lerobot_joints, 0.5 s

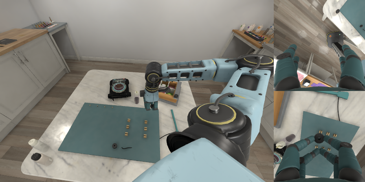R joints 61 96 -71 134 -95 81 74, 325 -346 176, 0 -1 -100, -82 57 0, 19, tips 18 -18 130, 19 17 131, -19 6 127, -19 -5 127. L joints 170 69 -135 103 121 -116 109, 359 371 475, 0 0 -100, -19 -98 0, 112, tips 19 66 131, 19 -66 131, -19 -66 131, -19 66 131. Torso joints 812. Base. Head -43 46. Camera 114 -55 653, 51 -48 -71, -68 -73 0
{"right_j1.pos": 60.6, "right_j2.pos": 96.2, "right_j3.pos": -71.0, "right_j4.pos": 134.5, "right_j5.pos": -95.4, "right_j6.pos": 80.9, "right_j7.pos": 73.8, "right_grip.pos": 17, "right_thumb_x.pos": 18.4, "right_thumb_y.pos": -17.9, "right_thumb_z.pos": 130.1, "right_index_x.pos": 18.6, "right_index_y.pos": 17.3, "right_index_z.pos": 130.9, "right_middle_x.pos": -18.6, "right_middle_y.pos": 5.7, "right_middle_z.pos": 126.8, "right_ring_x.pos": -18.6, "right_ring_y.pos": -5.0, "right_ring_z.pos": 126.6, "left_j1.pos": 169.7, "left_j2.pos": 69.0, "left_j3.pos": -134.8, "left_j4.pos": 102.8, "left_j5.pos": 120.6, "left_j6.pos": -115.6, "left_j7.pos": 109.3, "left_grip.pos": 100, "left_thumb_x.pos": 18.6, "left_thumb_y.pos": 66.1, "left_thumb_z.pos": 131.0, "left_index_x.pos": 18.6, "left_index_y.pos": -66.1, "left_index_z.pos": 131.0, "left_middle_x.pos": -18.6, "left_middle_y.pos": -66.1, "left_middle_z.pos": 131.1, "left_ring_x.pos": -18.6, "left_ring_y.pos": 66.1, "left_ring_z.pos": 131.0, "t1.pos": 811.6, "forward.pos": 0.0, "left.pos": 0.0, "turn_left.pos": 0.0, "pan.pos": -43.0, "tilt.pos": 45.5}

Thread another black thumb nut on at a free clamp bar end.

{"right_j1.pos": 60.6, "right_j2.pos": 96.2, "right_j3.pos": -71.0, "right_j4.pos": 134.4, "right_j5.pos": -95.4, "right_j6.pos": 80.8, "right_j7.pos": 73.6, "right_grip.pos": 4, "right_thumb_x.pos": 18.5, "right_thumb_y.pos": -0.9, "right_thumb_z.pos": 123.1, "right_index_x.pos": 18.6, "right_index_y.pos": -13.7, "right_index_z.pos": 113.9, "right_middle_x.pos": -18.6, "right_middle_y.pos": -10.3, "right_middle_z.pos": 117.8, "right_ring_x.pos": -18.6, "right_ring_y.pos": 11.0, "right_ring_z.pos": 117.6, "left_j1.pos": 169.6, "left_j2.pos": 68.8, "left_j3.pos": -134.8, "left_j4.pos": 102.8, "left_j5.pos": 120.6, "left_j6.pos": -115.5, "left_j7.pos": 109.4, "left_grip.pos": 100, "left_thumb_x.pos": 18.6, "left_thumb_y.pos": 66.1, "left_thumb_z.pos": 131.0, "left_index_x.pos": 18.6, "left_index_y.pos": -66.1, "left_index_z.pos": 131.0, "left_middle_x.pos": -18.6, "left_middle_y.pos": -66.1, "left_middle_z.pos": 131.1, "left_ring_x.pos": -18.6, "left_ring_y.pos": 66.1, "left_ring_z.pos": 131.0, "t1.pos": 811.6, "forward.pos": -124.7, "left.pos": -10.1, "turn_left.pos": 3.1, "pan.pos": -43.0, "tilt.pos": 45.5}
